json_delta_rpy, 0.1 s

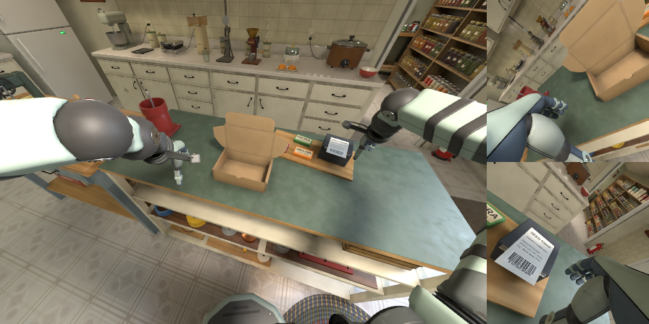R 570 -470 143, 0 2 -100, 64 -76 -1, 68, tips 13 -1 104, 18 80 106, 3 80 105, -10 81 102. L 477 137 209, -2 1 -100, -100 1 2, 81, tips 13 10 103, 18 -89 104, 3 -90 105, -11 -90 102. Base. Camera 166 -4 546, 69 -6 -72, -8 -100 0

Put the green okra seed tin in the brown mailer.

{"right": {"position": {"x": -3.5, "y": 4.6, "z": 4.1}, "rotation": {"roll": -0.3, "pitch": -0.2, "yaw": 0.0}}, "left": {"position": {"x": -3.9, "y": 5.0, "z": 0.9}, "rotation": {"roll": -0.2, "pitch": -0.2, "yaw": 0.0}}, "base": {"forward": 20.0, "left": -2.1, "turn_left": 2.8}}
